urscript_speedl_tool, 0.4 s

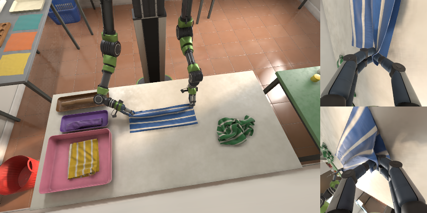R -225 1019 443, 62 77 -14, -72 63 29, 0, tips 0 -5 145, 12 2 148, -12 2 147. L 221 1021 517, 4 75 -67, -12 66 74, 0, tips 0 6 146, 12 -3 147, -12 -5 148. Base. Camera 1057, -1 90 44, 100 1 0

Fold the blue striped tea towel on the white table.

speedl(in_tool([-0.002, 0.009, 0.007, -0.01, -0.01, -0.03]), a=5) # right
rq_move(255) # right
set_thumb([0.000, 0.000, 0.000]) # right
set_index([0.000, 0.000, 0.000]) # right
set_middle([0.000, 0.000, 0.000]) # right
speedl(in_tool([0.000, 0.012, 0.006, -0.02, 0.00, 0.00]), a=5) # left
rq_move(255) # left
set_thumb([0.000, 0.000, 0.000]) # left
set_index([0.000, 0.000, 0.000]) # left
set_middle([0.000, 0.000, 0.000]) # left
set_base([0.000, 0.000, 0.000])
